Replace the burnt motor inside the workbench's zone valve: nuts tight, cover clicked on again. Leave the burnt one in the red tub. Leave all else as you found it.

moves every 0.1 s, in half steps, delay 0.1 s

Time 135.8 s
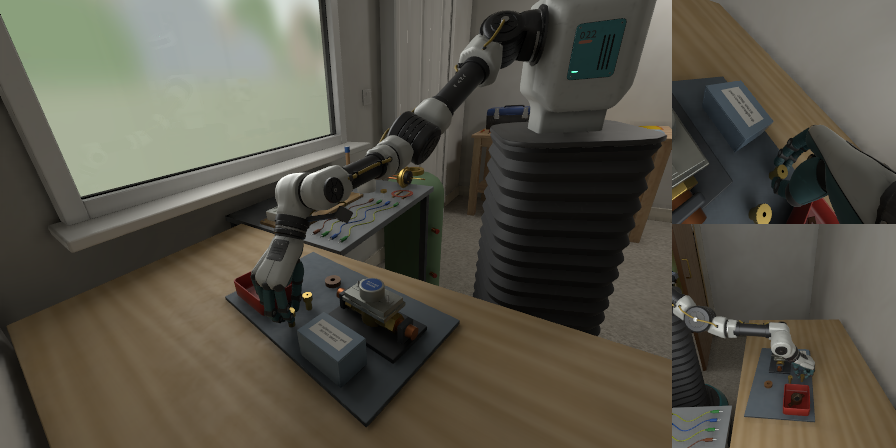C523 R475591364500600500457500410014t515530625i524558626m506560626r490540566l479539560e547527434

Rt501510497i499494498m500497498r500500499l500500499
Rt502517495i499491497m499495497r500500497l501500497
Rt501514496i499493498
Rt502515496i499493498m499493497r500500497l501501497
Rr500500497l501500497
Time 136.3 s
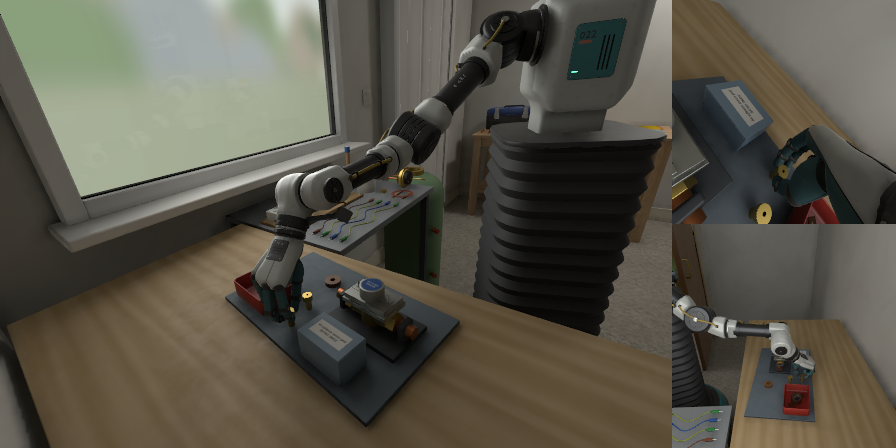C523 R474591365500600500457500410010t515533624i524556625m506559625r490540563l479539557e547527434

Rm500492497r500500497l500500498
Ri498493497r500500497l500500498
hold
Rt501514495r500501497l500501498
hold
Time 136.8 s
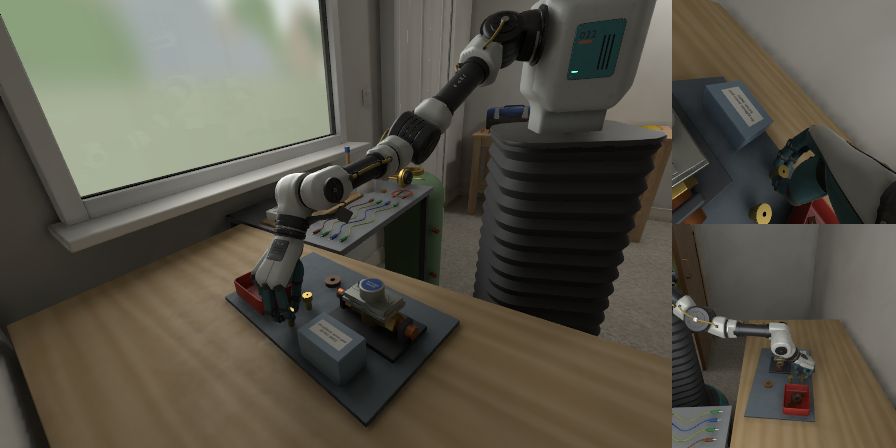C523 R474591364500600500457500410009t515533624i524555625m506559626r491540559l479540553e547527434

hold
R505494503i499494498r499501499l500501499
hold
hold
Rt500513496m500491496r500501499l500501499
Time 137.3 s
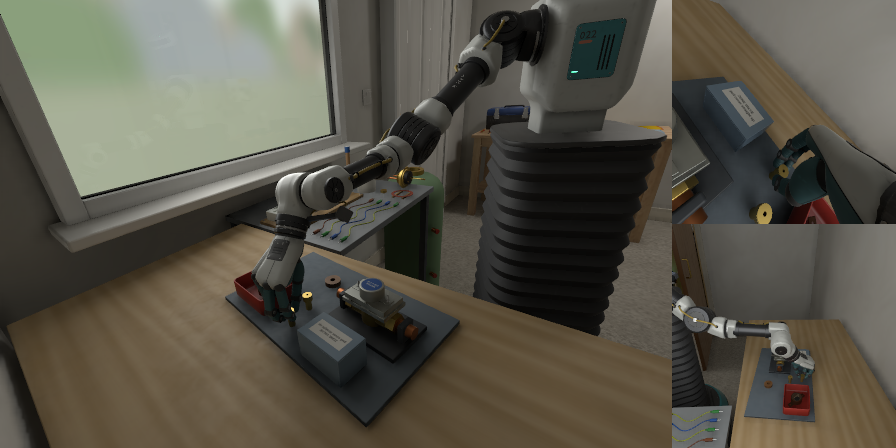C523 R475590365500600500457500410009t515533624i524555625m506559626r490542557l478541552e547528434

hold
R503490502
R503482502
R503468502t501515496i498494498r500501499
R503456502
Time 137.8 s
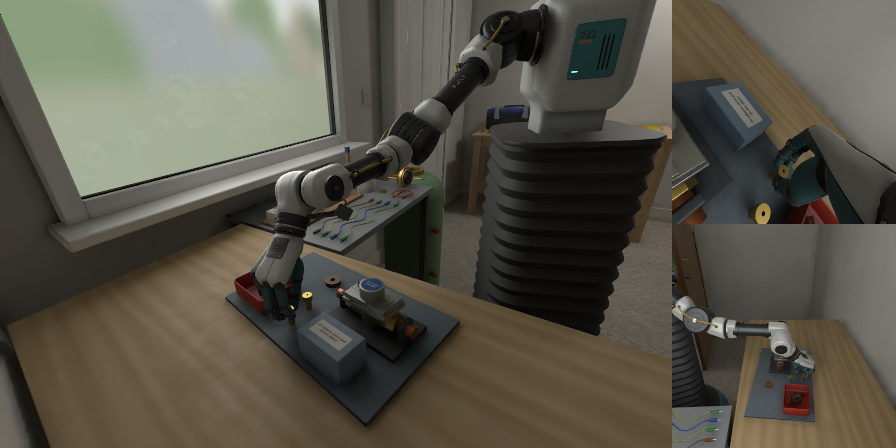C523 R475589365500600500457500410009t515533624i524555625m506559626r490542556l478542551e547528435

R503444502500496500500t501516495m500490495
R503436502500486500500i498493497
R506430501500476500500
R509426501500468500500
R523432498500462500500
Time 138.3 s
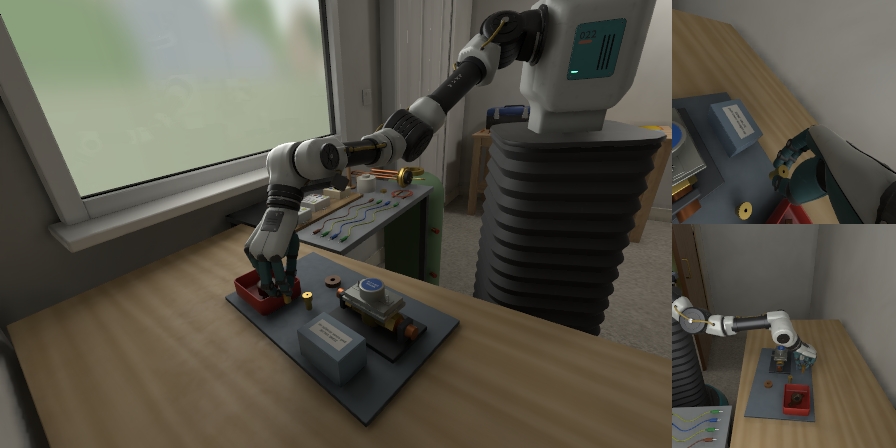C523 R475574365500600501470501405009t515533624i524555625m507559625r490543556l478542551e543525439

R536438494500460500500
R551454494501460498500
R561470493501462498500t502519493i498493497m499489494
R567484490498462499500t502520492i498492497m499488494
R570492489498462499500
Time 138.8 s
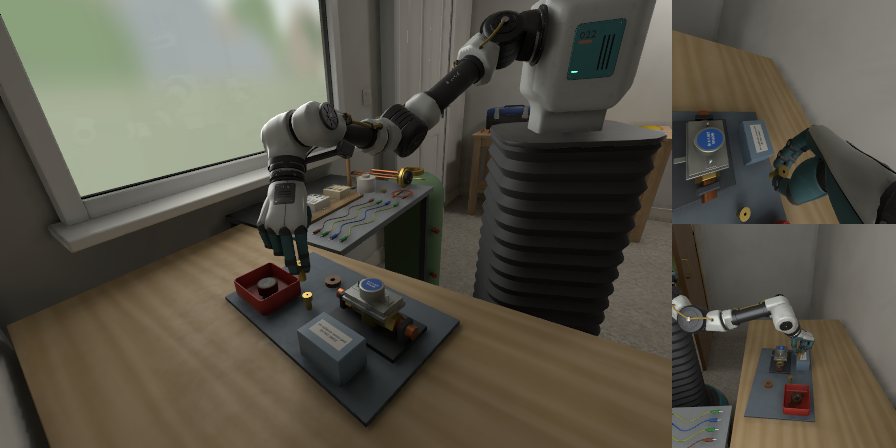C523 R485564363500600501500501400009t515533624i524555625m507559625r490543555l478542551e541524440

R570494489500462500500
R571496488501460498500
R568496488501460498500
R570494489498460499500
R570494489498462499500
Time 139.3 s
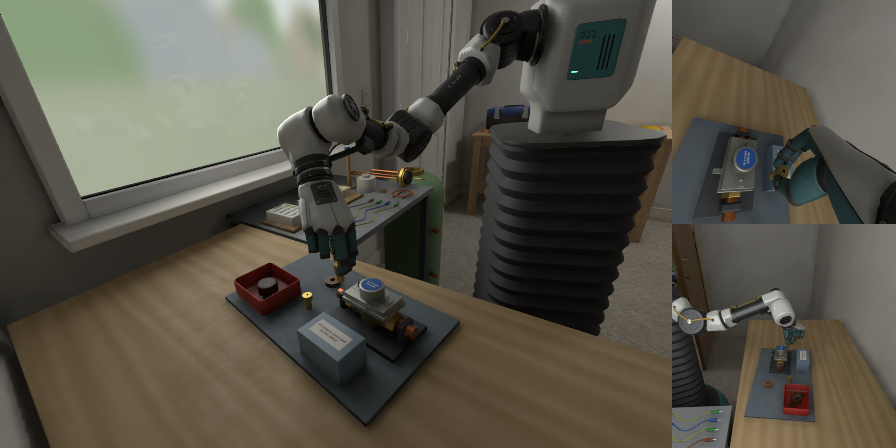C523 R502564359500600501534501406008t515534624i524555625m507559625r490543555l478542551e543527440

R570496489500462500500
R565502491501464498500
R557508491500466500500
R542514493500472500500
R525516497500480500500
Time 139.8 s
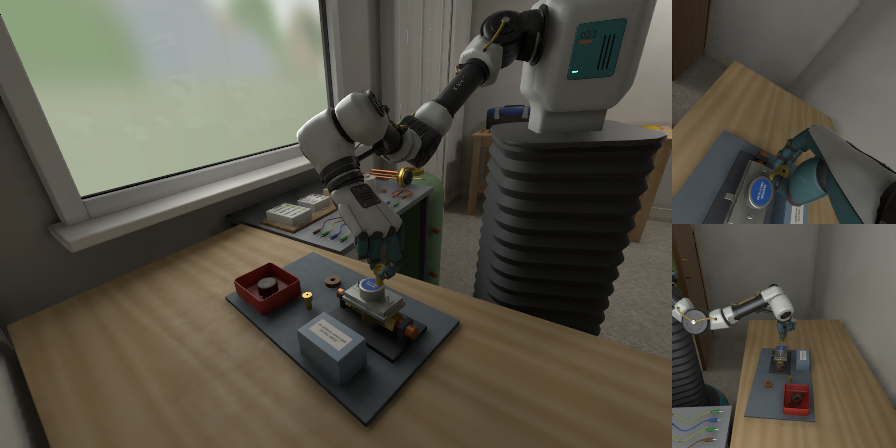C523 R517565357500600500561500421008t515534624i524555625m507559625r490543555l478542551e548530436

R512512500501488498500
R506506501
hold
R503496502
hold
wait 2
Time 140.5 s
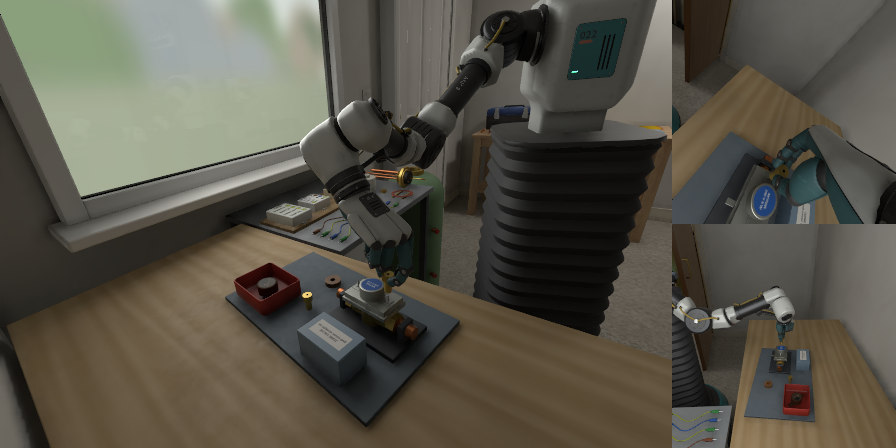C523 R519568356501600501567500425008t515534624i524555625m507559625r490543555l478542551e550530433

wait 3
R502496501
hold
R502496501
hold
hold
R503500502499500502500
R503502502
R503504502
R503504502
R503508502
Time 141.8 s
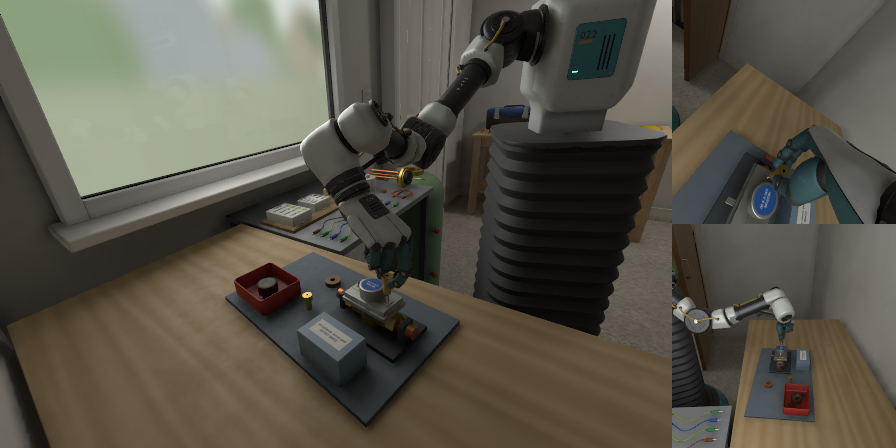C523 R519569356500600500567500426008t515534624i524555625m507559625r490543555l478542551e550530433

R503508502t502519493m499487493
hold
hold
hold
hold
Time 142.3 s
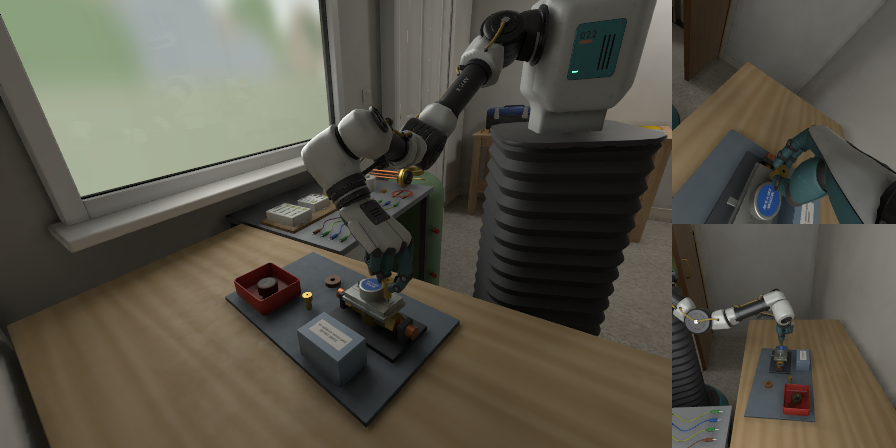C523 R519571356500600500567500425008t515533624i524555625m507559625r490543555l478542551e550531433

hold
R499502502
R497508501499508502500
R497506501499542502500
R501500503500578500500
R500496504500600500500
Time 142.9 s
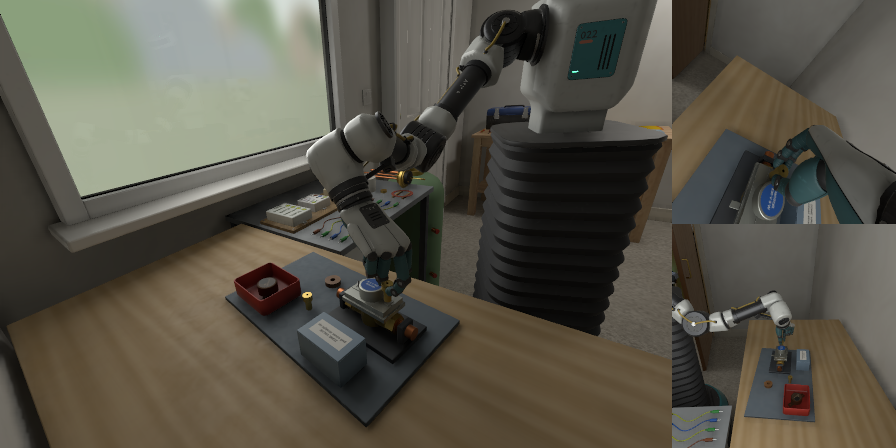C523 R519573356500600500553501415009t516534624i524555625m507559625r490543555l478542551e551533436

R501496503500608500500
R501496503499610502500
R501496503499614502500
R501496503499618502500
R501496503501620503500
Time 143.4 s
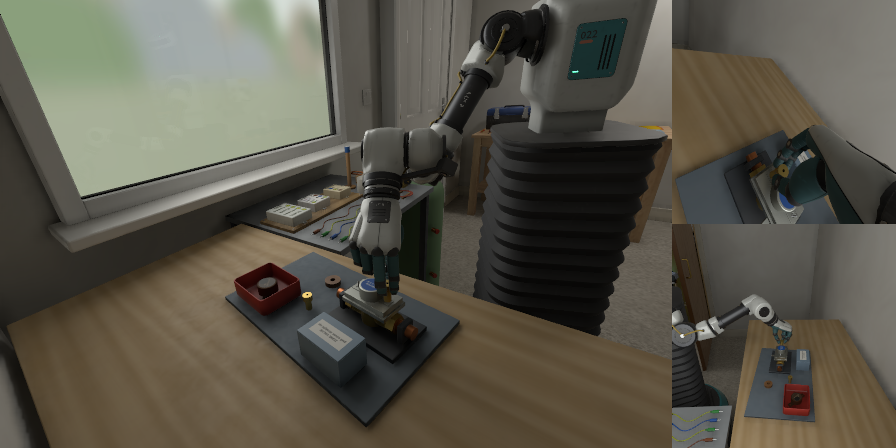C523 R519573356501600500464500407009t516534624i524556625m507560625r490543555l478542551e560546447

R501496503502618501500
R501496506502618501500t500518494
R501496506502618501500
R501496506502618501500
R502496504502618501500
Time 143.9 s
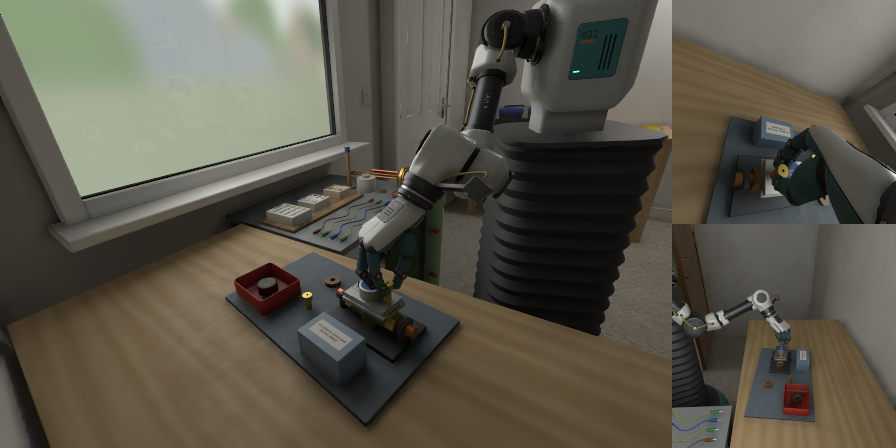C523 R519573356501600499402500480009t516534624i524555625m507559625r490543555l478542551e579549431

R504496505503618499500
R504496505503612499500
R504496505503600499500
R505496503503588499500t500516495i498494498m499490496
R507496504503558499500t500506498i499498499m499496498
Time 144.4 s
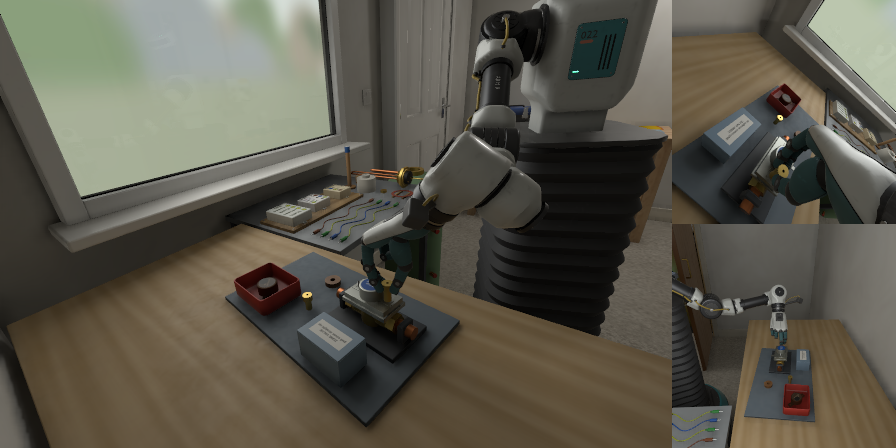C523 R518573356500600499430500571009t515533624i524555625m507559625r490543555l478542551e579529406

R507496504500520500500t500499500i500501500m500501500
R507496504500472500500t500497500i500503500m500503500
R507496504501436498500t500496500i500504500m501505500
R507498504501412498500
R505498503500396500500t500499500i500502500m500501500
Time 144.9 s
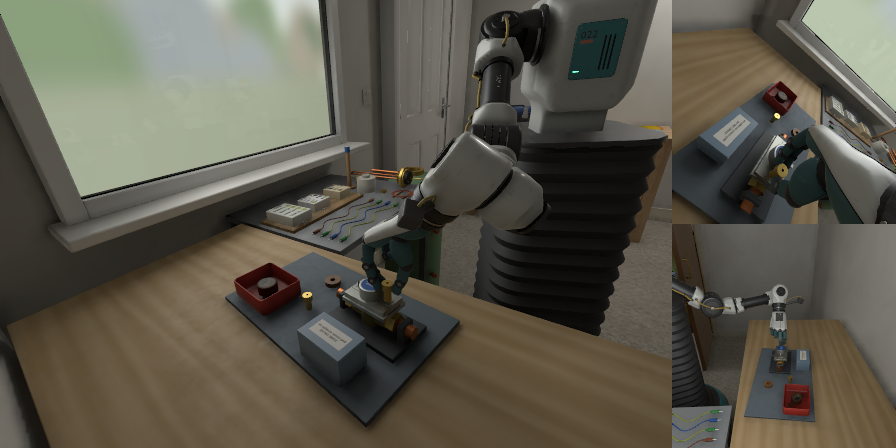C523 R519572356500600500419500559017t516530624i524560626m507564625r490543555l478542551e580532409

R502496504500390500500
R501496503500384500500
R502496501499384502500i500500499
R502496501499384502500
R503496502500384500500
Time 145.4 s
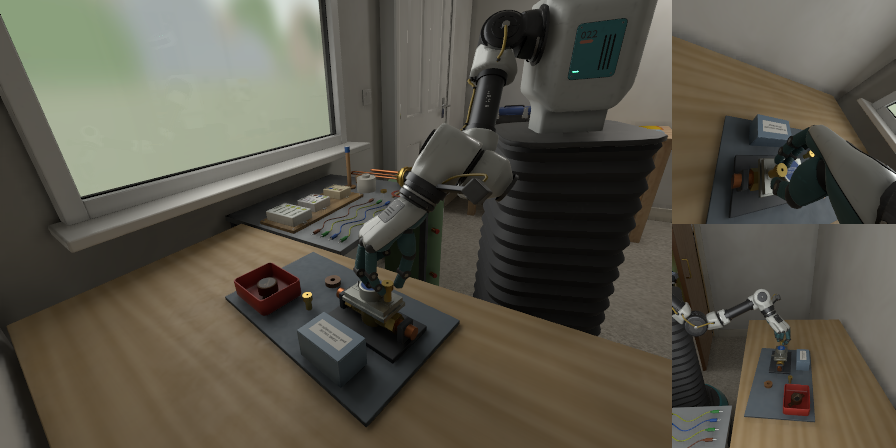C523 R519573356500600500409500458018t516529624i524561625m507564625r490543555l478542551e577550434

R502496501500384500500i500503500r500499502l500499501
R502496501500384500500m500501500r500498506l501498505
R501496503500382500500
R501496503499386497500t499500500m499501500r500499503l500499503
R502496501499392497500r500500502l500500502
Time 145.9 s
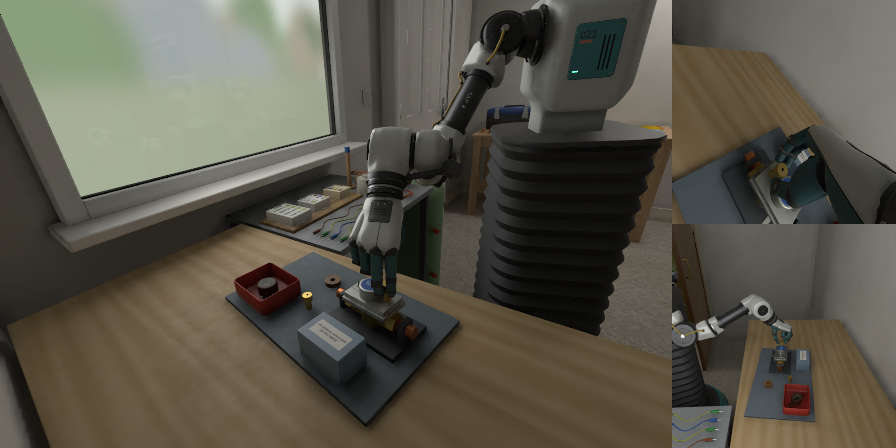C523 R519573357499600501486501401020t516529624i524564625m507565625r490541561l479540555e558545448

R500494500499394497500r500500502
R500496500499396497500l500500502
R500494500499398497500t500504500i499497500m500496500r500499504l501499503
R503494499498430499500t500505500
R504494500500466500500i500496500m500496500
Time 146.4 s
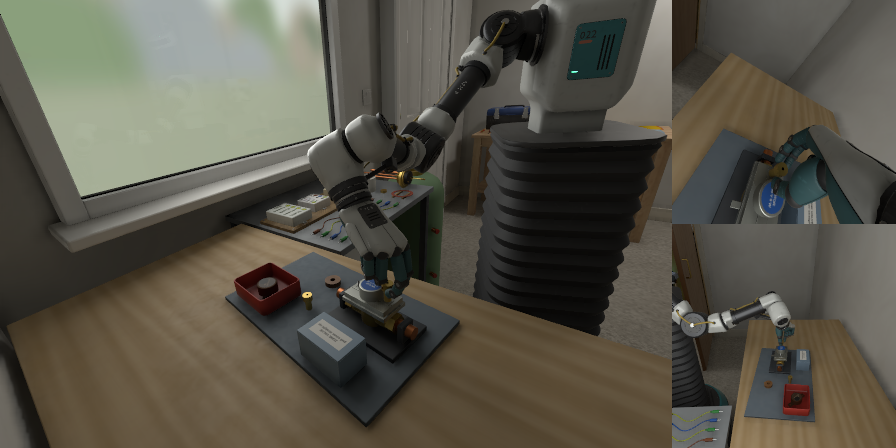C523 R518573356500600500561500421017t515531624i524563625m506563625r490540565l479539559e550534437

Rt500499500i500497500m500496500
Ri500496501m500496501
Rt500502500i500501500m500501500
Rt501510498i499497499m500497498r500500499l500500499
Rt502518495i499494497m500494496r500500497l500500498
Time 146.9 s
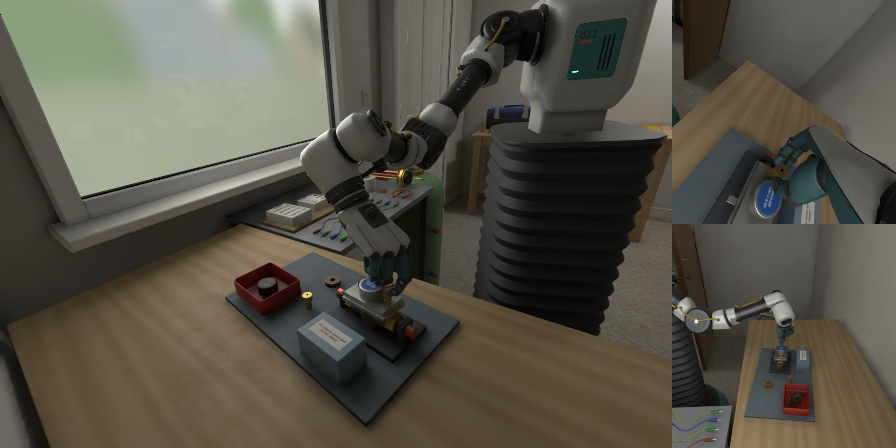C523 R519573356500600500567500425013t515532625i524561625m506560625r490540566l479539559e550531433

Rt502521492i498490496m499490495l501500497
R503496502500504500500r500500497
R503496502499536502500i498490497m499490496r500500497l501501497
R503496502499576502500t503519494r500500497
R503494502499600502500r500500497l500500498
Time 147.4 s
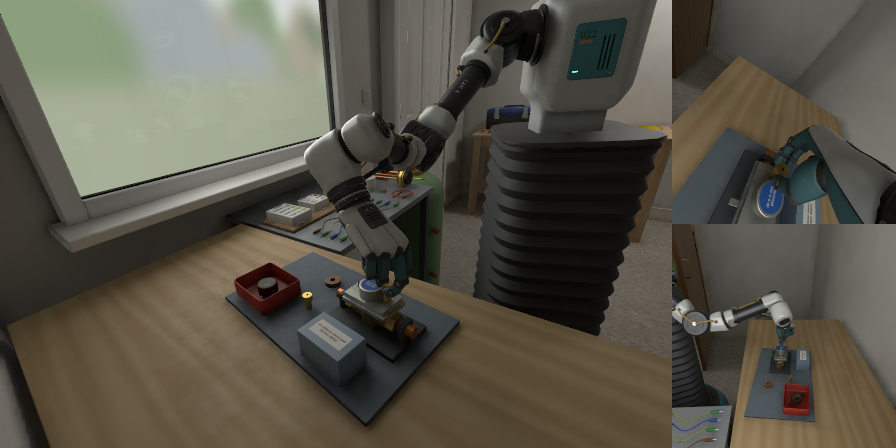C523 R518573356499600501547501412010t515535624i524560625m505559625r490540561l480540555e551535440

R503496502498606499500r500500497l500500498
R504496500498610499500t501518493i498489496l500500498
R504496500500614500500
R504496500500614500500r499501498l500501499
R503496499499618502500
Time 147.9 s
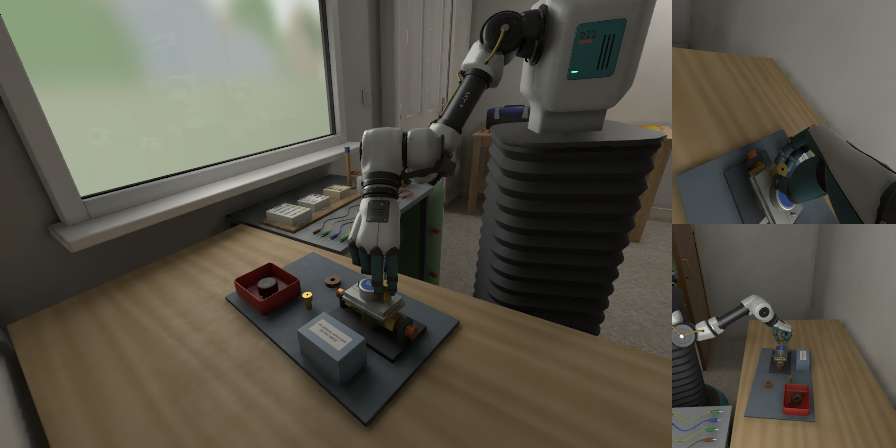C523 R519573356501600500456500410010t515535624i524560625m505559625r490540558l479540552e564548446

R503496499501616503500
R503496499502616501500m501492496r500502499l500501499
R503496499503616499500
R503496499502618501500
R503496499502616501500
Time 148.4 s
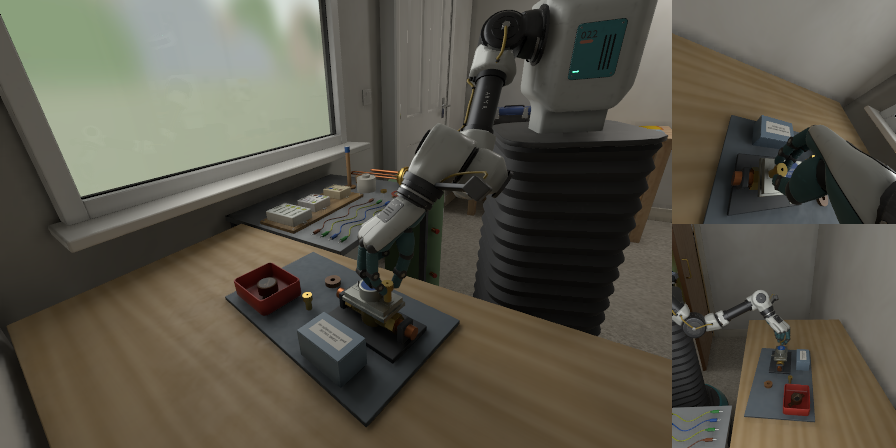C523 R519573356500600499402500478010t515534624i524560625m507559625r490542556l478541551e579549432

R503496499502618501500
R503496499501612498500
R502494501501600498500
R502494501501590498500t501516494i499492497m499493497r500501499
R502494501503560499500t501507498i500497499m500497499
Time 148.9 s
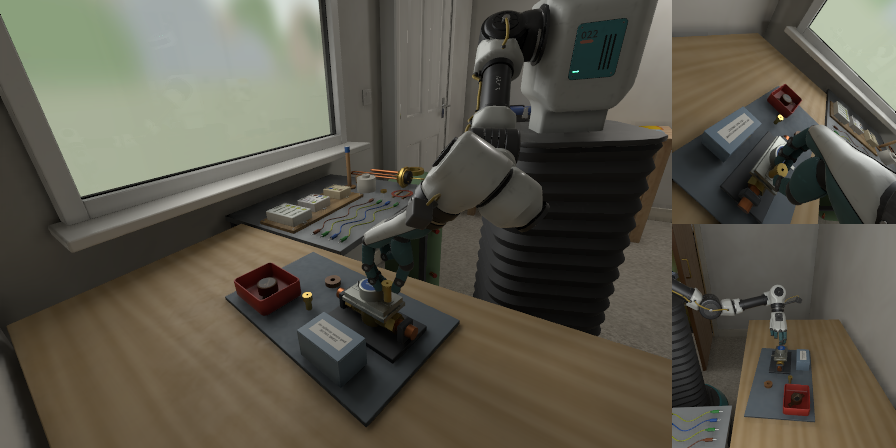C523 R519573356500600499429500571010t514534624i524559625m507559625r490542556l478542551e579530407

R503494502t501499500i500501500m500501500r500499500
R503496502500478500500t501497500i500503500m500502500r500499500
R503496502498440499500t501497500i499504500m500503500
R505496503500414500500
R505496503500398500500
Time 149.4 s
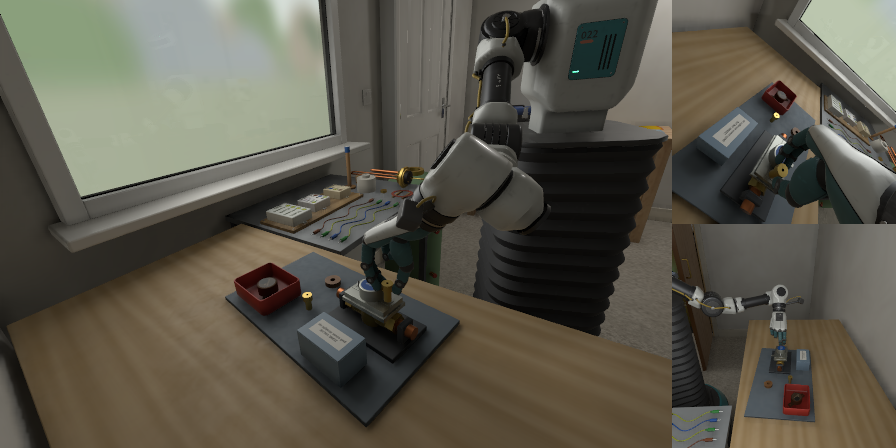C523 R519572356500600500420500560017t514531624i523563625m507562625r490542556l478542551e580531408

R502498504500388500500t500499500i500501500m500501500r500498502l500499503
R501496503500386500500m500501500r500498503
R501496503502386501500t501499500r500499506
R502496501500384500500m500501500r500500504l501499505
R503496502500384500500r500499503
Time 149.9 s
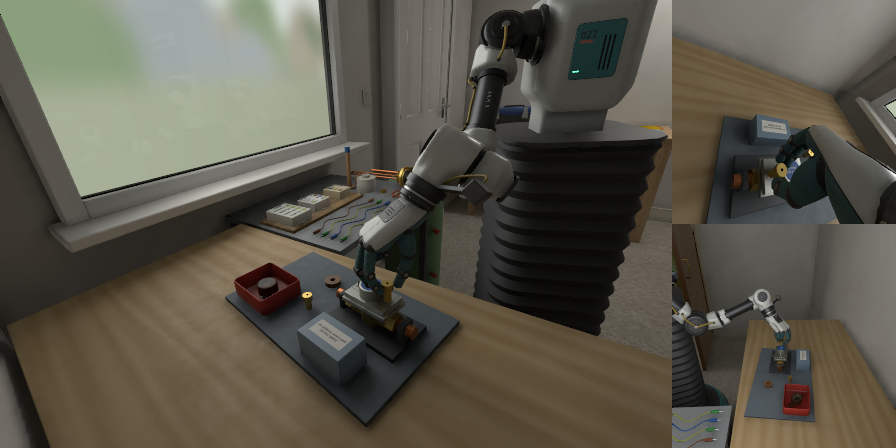C523 R519573356500600501408500460020t515529624i523564625m507564625r490540561l478540555e578550433

R502494501500384500500r500500502
R502496501500384500500r500500502l500500502
R502496501498384499500r500500502
R502496501499386497500r500500502
R502496501499390497500
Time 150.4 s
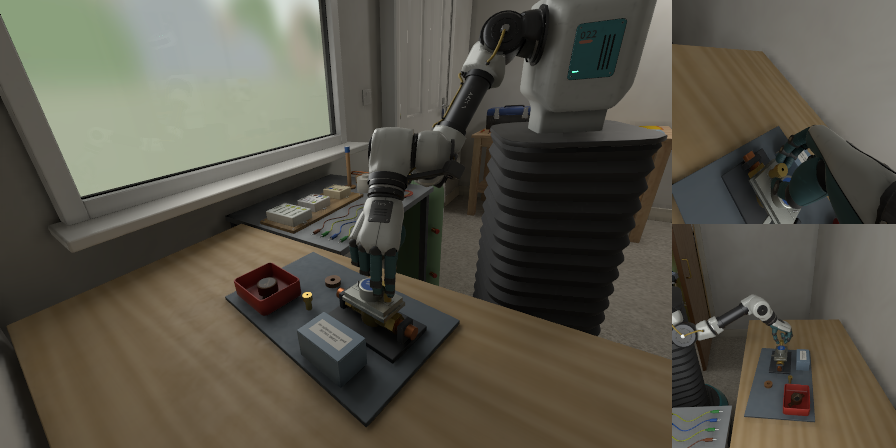C523 R519573356499600500475500403020t515529624i523564625m507565625r490540564l479540559e562547447

R500494500499392497500r500501501
R500494500499394497500
R500494500501396498500t500503500i500498500m500497500
R502494501501426498500t500504500i500496500m500495500
R504494500498464499500t500504500
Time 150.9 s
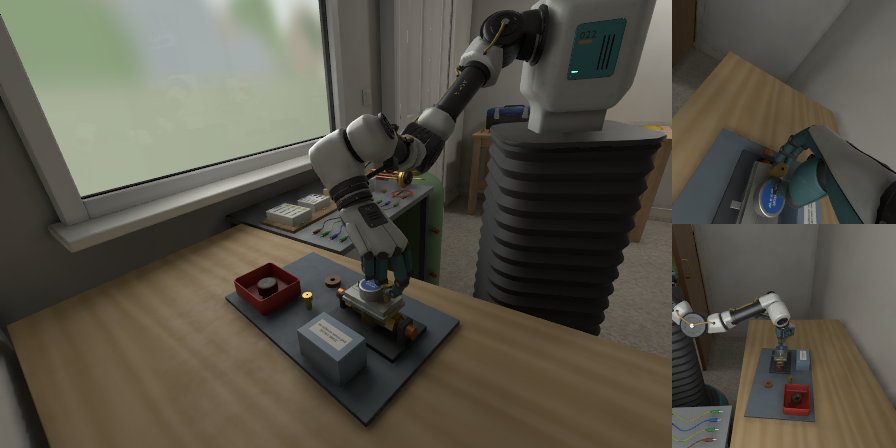C523 R518573356499600500560501420018t515530624i523563625m507563625r490540566l479540559e551534438

Rt500504500i500496500m500495500
Rt500499500i500496500m500495500
Rt500502499i500499499m499498499
Rt501510497i499496498m499495497r500500499l500500499
Rt502518494i499493497m499493495r500500497l500500497
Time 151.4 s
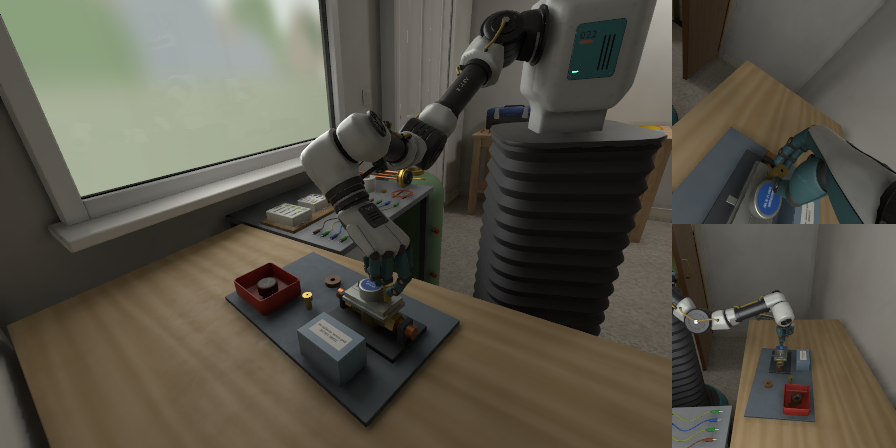C523 R519572356500600499567500425013t515531624i524560625m506559626r490540565l479540559e550531433

R501496503502514501500t502520493i499492497m500491495l501500497
R503496502502552501500r500500497
R503496502500588500500i498491497r500500497l501501498
R505496503498604499500t502517494l500500498
R505496503498608499500r500500497l500500498
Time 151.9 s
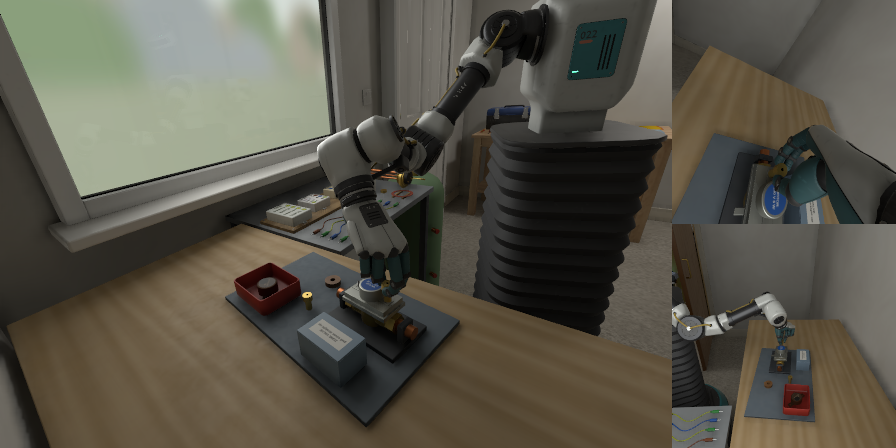C523 R518573356500600500533500405010t515534624i524560625m507559625r491540561l479540555e551536441

R504496500499610502500l500500498
R504496500499614502500r499501497l500501498
R504496500500616500500
R504496500500618500500
R504496500502618501500r500501499l500501499
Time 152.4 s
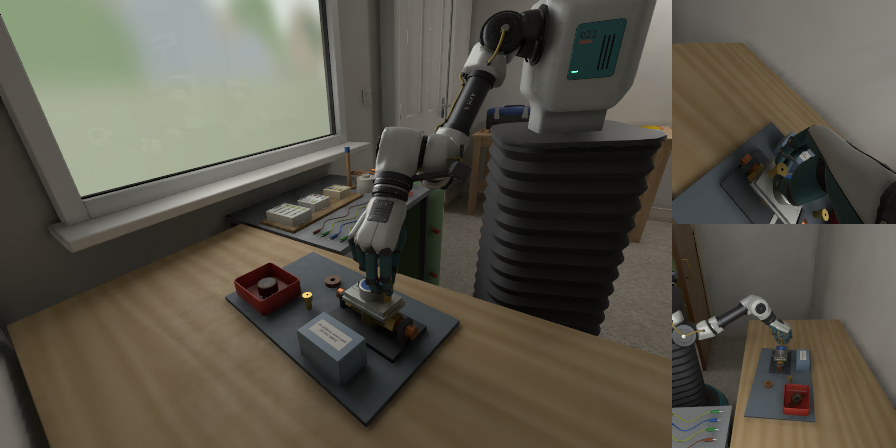C523 R519573356501600499441500419011t515534623i523560625m507559625r490541557l479541552e565549446

R504496500502618501500
R503494499502618501500
R503494499502618501500t503517494r500501499l500500499
R503494499502620501500
R503494499502618501500
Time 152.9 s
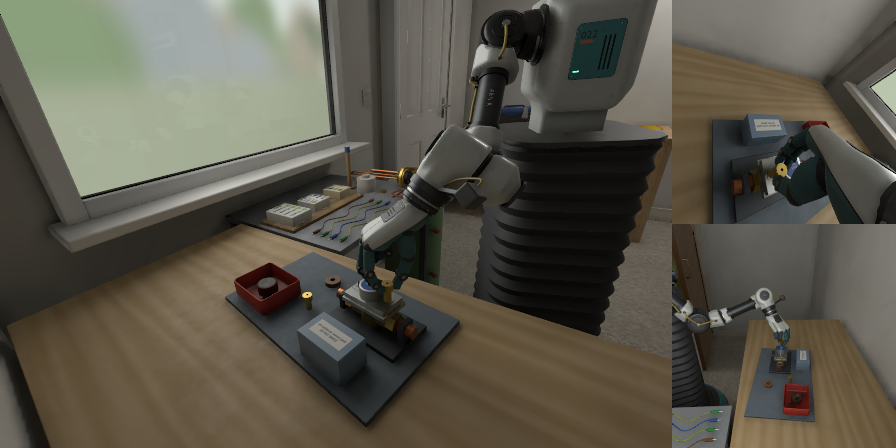C523 R519573356500600499400500506010t515534624i523560625m507559624r490542556l478542551e581547426

R503494499503608499500
R503494499503596499500
R503494499503580499500t502512496i499494498m499495498
R502494501502546501500t500503500i500499500m500499500
R502494501500506500500t500498500i500502500m500501500
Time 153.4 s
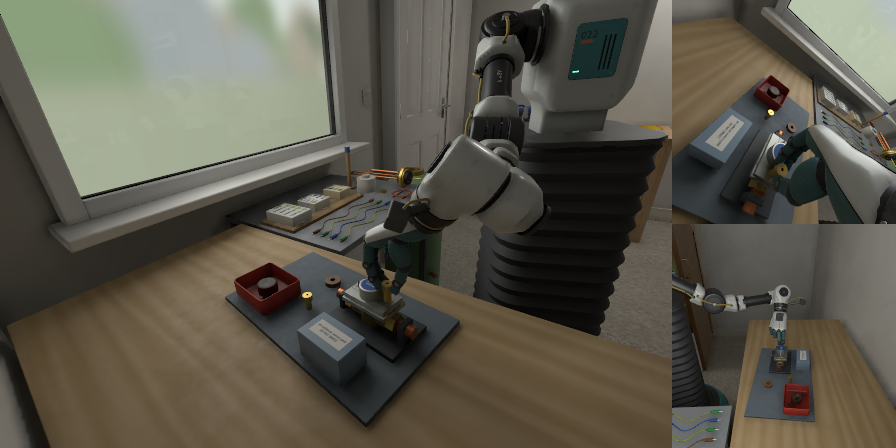C523 R519573356500600500436500577011t515534624i523560625m506559625r490542556l478542551e579528406

R503496502500460500500t501497500i500503500m501503500
R503496502500428500500
R505496503501406498500i500501500
R503496502500396500500
R503496502500388500500
